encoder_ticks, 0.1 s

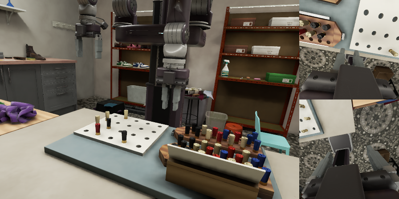R joints 3 23 22 130 -1 5 -2, 318 -201 248, 0 0 -100, 0 -100 0, 94. L joints 2 38 51 86 -7 5 6, 378 201 108, 0 1 -100, 1 -100 -1, 25. Torso joints 901. Base. Camera 915 362 270, -88 -39 -25, -42 91 6
2079,2311,2294,3532,2039,2104,2026,94,2067,2481,2625,3029,1969,2102,2115,25,901,0,0,2048

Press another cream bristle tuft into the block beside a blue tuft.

2079,2311,2294,3532,2044,2103,2021,94,1951,2491,2610,3033,2037,2101,2163,25,901,0,0,2048
